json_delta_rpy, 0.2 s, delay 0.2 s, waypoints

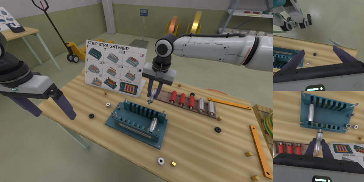R 518 -40 115, 4 7 -100, 31 95 7, 28. L 330 330 179, 0 0 -100, 0 100 0, 128. Base. Camera 151 8 517, 70 7 -72, 10 -100 0

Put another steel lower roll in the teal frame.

{"right": {"position": {"x": -95.5, "y": 31.5, "z": -2.4}, "rotation": {"roll": -3.4, "pitch": 1.9, "yaw": -0.5}, "grip": 0.01}, "left": {"position": {"x": -0.1, "y": -0.1, "z": 0.4}, "rotation": {"roll": -0.2, "pitch": -0.2, "yaw": 0.0}}, "base": {"forward": -0.2, "left": -0.1, "turn_left": 0.0}}
